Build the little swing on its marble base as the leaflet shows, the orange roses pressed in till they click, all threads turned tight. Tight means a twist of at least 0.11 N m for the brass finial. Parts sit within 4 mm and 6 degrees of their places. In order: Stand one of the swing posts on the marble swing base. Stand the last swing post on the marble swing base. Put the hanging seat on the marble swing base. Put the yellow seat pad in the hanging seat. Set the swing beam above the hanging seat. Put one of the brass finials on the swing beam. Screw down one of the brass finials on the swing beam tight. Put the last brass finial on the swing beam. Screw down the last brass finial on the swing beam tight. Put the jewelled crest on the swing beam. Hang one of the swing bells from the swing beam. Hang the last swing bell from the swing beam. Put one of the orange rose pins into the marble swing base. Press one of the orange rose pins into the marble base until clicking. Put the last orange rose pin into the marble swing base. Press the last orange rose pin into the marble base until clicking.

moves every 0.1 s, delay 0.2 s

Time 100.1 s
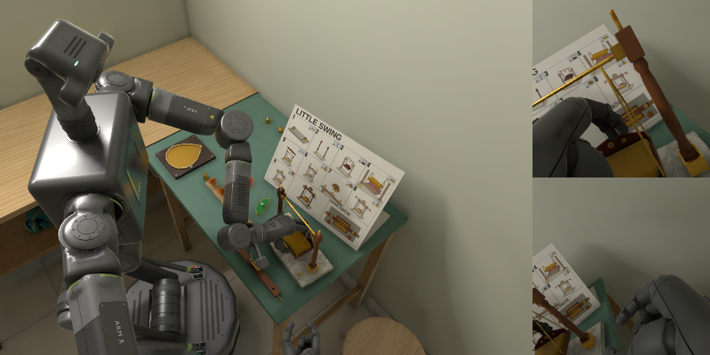C550 R521740331498531595600498503016t515526624i515568625m507544574r490540566l478539560e447671270 L522751397546588510426544449063t515493625i524416626m507415625r490457556l478458551e476692452

Li499499500r500501506l500501504
hold
Lr500500503l500500502
Lr500500502
Rt500497501i500504501m499499503 Lr500500502
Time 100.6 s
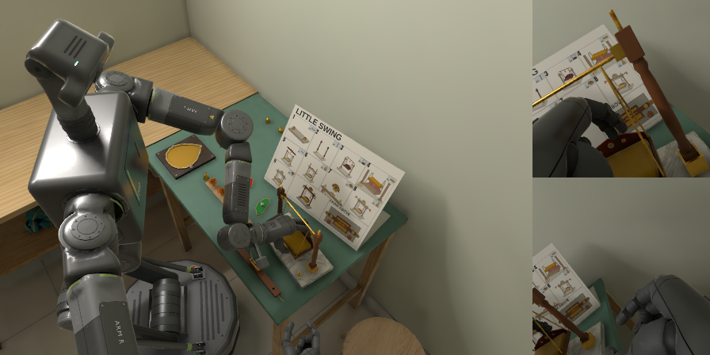C550 R521740331498531595600498503016t515526624i515568625m507544574r490540566l478539560e447671270 L522751397546588510426544449063t515493625i523414626m507415625r490459564l478460557e476692452

Rt499486502i501516502m499501518 Ll500500502
Rt499473501i504527501m497519540
Rt500468498i505530498m498550546 Lr500501501l501500501
Rt501475497i506522497m501560532 Ll501501501
Ri505512497m502540511
Ri503505499m502521501
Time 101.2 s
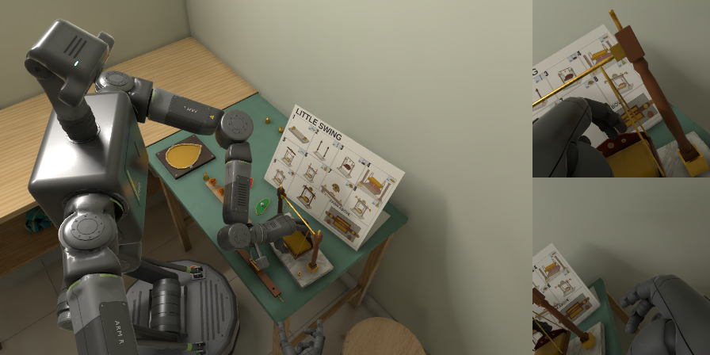C550 R521740331498531595600498503085t515493624i520601625m504585625r490540566l478539560e447671270 L522751397546588510426544449063t515493625i523414626m507415625r490460566l479461559e476692452

hold
Rt500504501i501497501m501499500
R494499503498499499500t500511501i500488501m500490499 L496495498
R487500507496498499500t500516501i500488501m500489499 L490489495
R479501511494496498500t499513500i500488500m500488500 L482486490
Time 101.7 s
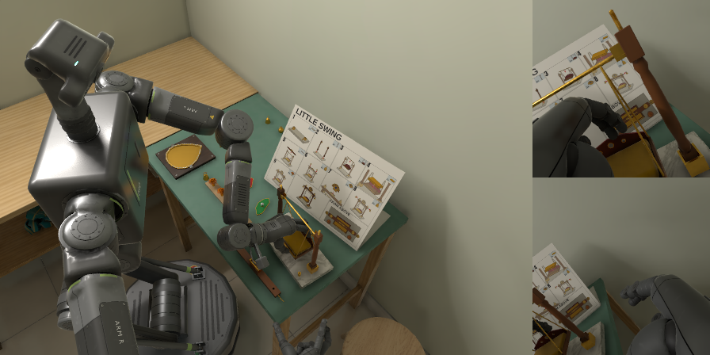C550 R520740331497532595600498503094t516492624i524601625m506601625r490540566l478539560e446671270 L521751396546588510426544449063t515493625i523414626m507415625r490460566l479461560e476692452

R473501514492495497500t499512500i500488500m500487500 L475486486e498503488
R467502518489494496500t500513500i500488500m500488500 L469482484e497504487
R462503521487493496500t500514500i500488500m500488500 L466475483499501500500e504480478
R460504524486492495500t500512500i500488500m500488500 L475464491e511450478
R462504526485491495500t500510500i500488500m500488500 L488453502499501500500e513435491
